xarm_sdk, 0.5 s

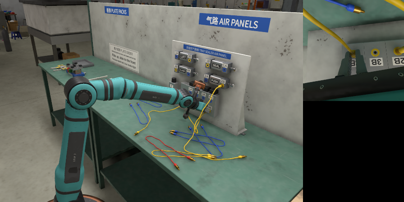R 880 181 964, 79 23 -57, -37 92 -14, 11. Base. Camera 215 -944 1597, 25 88 -41, 96 -28 0
arm.set_servo_cartesian([879.5, 180.7, 963.6, -166.6, 54.3, -147.1])
arm.set_gripper_position(87)
base.move(0.0, 0.0, 0.0)

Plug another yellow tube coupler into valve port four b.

arm.set_servo_cartesian([881.8, 181.0, 962.8, -166.0, 55.1, -146.8])
arm.set_gripper_position(0)
base.move(0.5, 0.1, 0.0)
